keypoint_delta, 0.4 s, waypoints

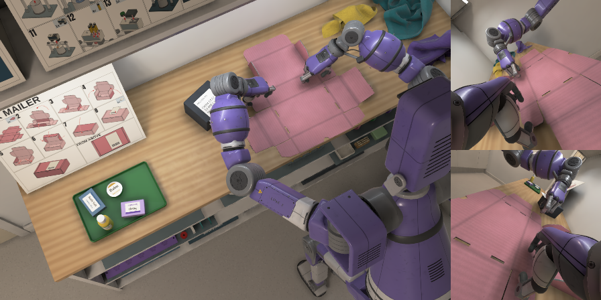R 332 1359 801, 0 100 -1, -92 0 -38, 30, tips 16 16 107, 16 78 108, 6 44 74, -11 40 66. L 125 1329 697, 9 100 3, -87 9 -48, 30, tips 16 -16 107, 16 -78 108, 6 -44 74, -10 -41 66. Base. Camera 1367, 1 93 36, 100 -1 0

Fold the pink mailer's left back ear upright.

R499518500502499504502501505t500500500i500500500m500500500r500500500 L500533501493500501500500505t500500500i500500500m500500500r500500500 B500500500
